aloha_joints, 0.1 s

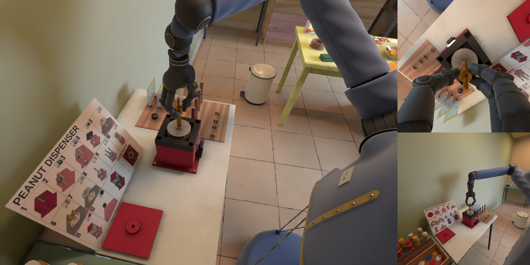R joints 128 25 -110 104 -79 32 104, 716 -61 253, 0 0 -100, 45 89 0, 15, tips 0 -19 176, 15 17 177, -15 20 178. Torso joints 497. Base. Camera 402 451 788, 28 -61 -74, -89 -46 5
[2.233, 0.428, -1.916, 1.821, -1.375, 0.557, 1.811, 0.10, 0.000, -0.019, 0.176, 0.015, 0.017, 0.177, -0.015, 0.020, 0.178, 0.497, 0.000, 0.000, 0.000]

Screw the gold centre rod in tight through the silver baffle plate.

[2.244, 0.423, -1.935, 1.823, -1.357, 0.565, 2.234, 0.00, 0.000, -0.001, 0.169, 0.015, 0.006, 0.173, -0.015, 0.006, 0.173, 0.497, 0.000, 0.000, 0.000]
